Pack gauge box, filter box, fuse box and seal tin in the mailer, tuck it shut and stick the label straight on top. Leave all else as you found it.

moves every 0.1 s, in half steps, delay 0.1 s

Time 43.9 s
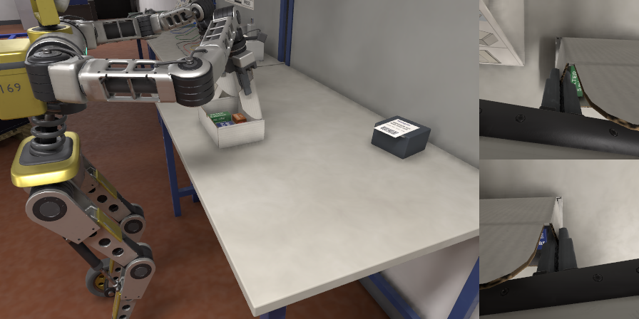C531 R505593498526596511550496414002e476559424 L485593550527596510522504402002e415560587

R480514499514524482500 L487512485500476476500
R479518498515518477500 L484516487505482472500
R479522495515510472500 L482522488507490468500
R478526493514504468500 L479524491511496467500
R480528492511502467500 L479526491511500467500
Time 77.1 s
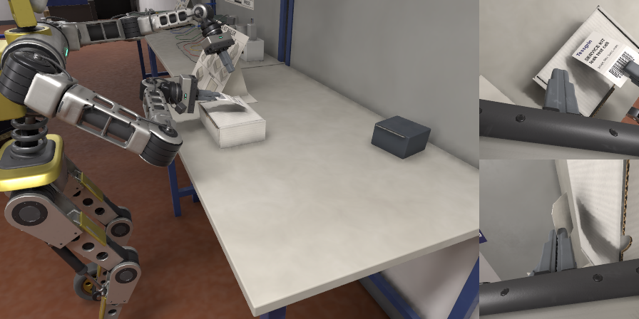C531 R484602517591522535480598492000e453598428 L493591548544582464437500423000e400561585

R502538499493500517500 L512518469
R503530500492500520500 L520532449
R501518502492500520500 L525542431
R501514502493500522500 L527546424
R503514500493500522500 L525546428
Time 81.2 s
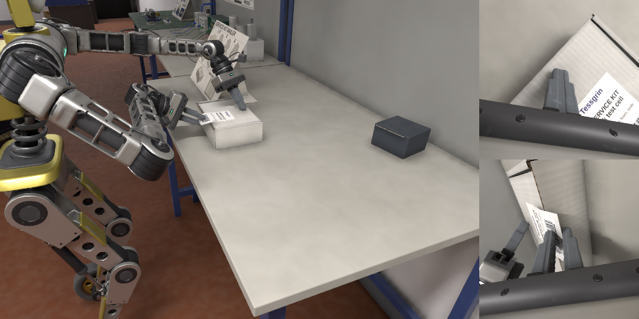C531 R471618506581550531453587483012e450603421 L503615522546581464437501422000e412572569

R529528506 L500516500
R521528502494500509495
R516528501
L500518497
R513528501496502508504
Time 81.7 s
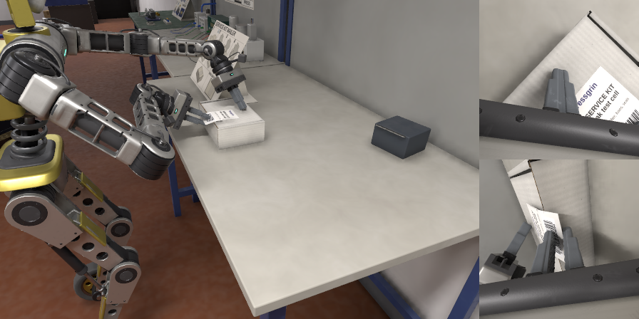C531 R474618507581549531454587482013e450602421 L503615522546581464437501422000e412572569

hold
hold
R516520501496500508490
R516510501
R516502501496500508495 L499518496
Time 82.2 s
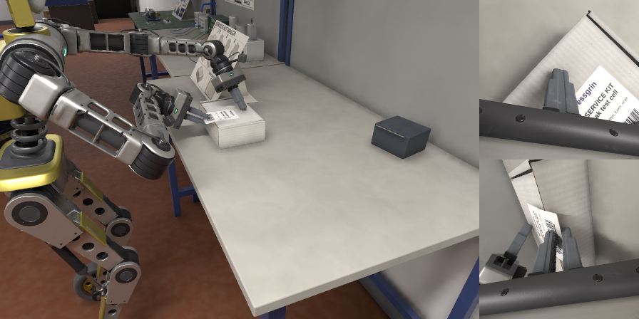C531 R474618507581549531454587483008e450602422 L503615523546581464437501422000e412572569

R514498502
R514490502e512484506
R511484502 L497516495
R510482500
R508478501 L497514495
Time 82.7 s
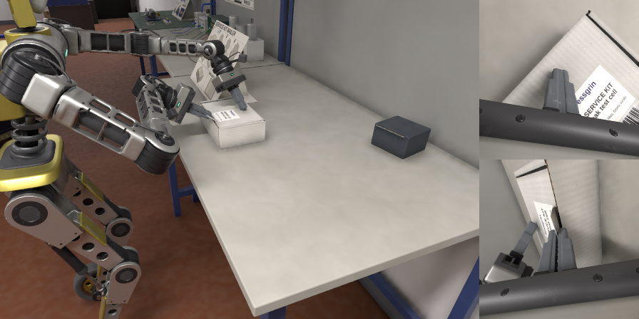C531 R476614507580552530451585481001e452600423 L504615523546581464437501422000e412572570

hold
hold
hold
R503498500
hold
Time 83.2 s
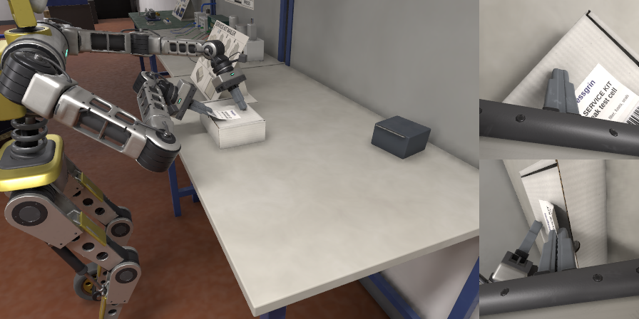C531 R476612507580553530451585481000e453598423 L504615523546581464437501422000e412572570

R501492502502500496500
R501486502505500489500
R503482500507500485500
R503480500506500484500
R503478500506500484500 L494502502
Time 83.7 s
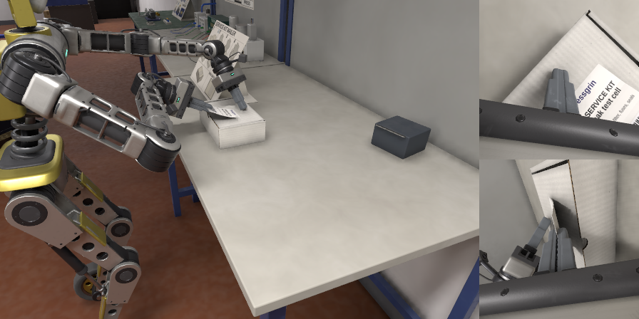C531 R477608507584545532458589484000e453598423 L504615523546581464437501422000e412572570

R503480500506500484500 L490488507
R506480505506500484500 L489468520501500504500
R508482511506500484500 L488452528
R513488518505500487500 L483452539
R516492523503500490500 L483454549
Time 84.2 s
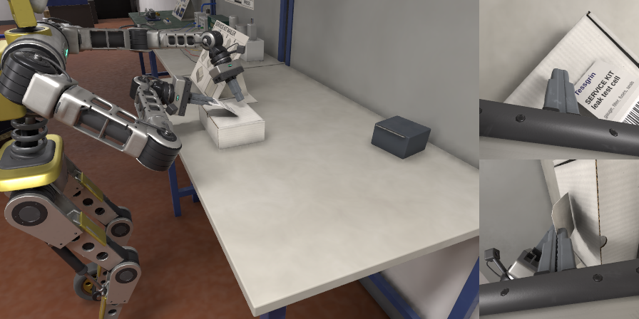C531 R478603509589530534472596490000e454598423 L501608527544582464437500422000e410568573

R517496524503498493500 L481454553498502501500
R518498522504500492500 L481454550
R515498521504500492500 L484464540
R512496521503500493500 L489476530
R508498511 L496486515
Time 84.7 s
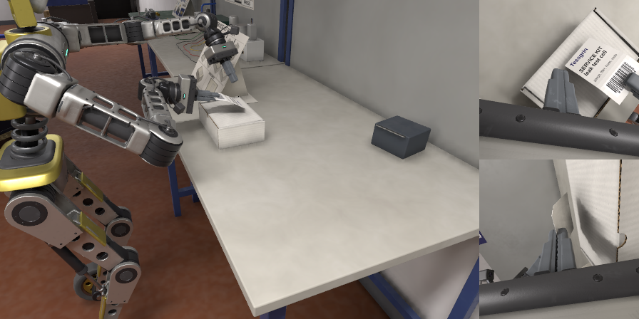C531 R483601516591522535480598493000e454598427 L496596540543582463436499423000e404563581

hold
hold
L500502500
hold
hold
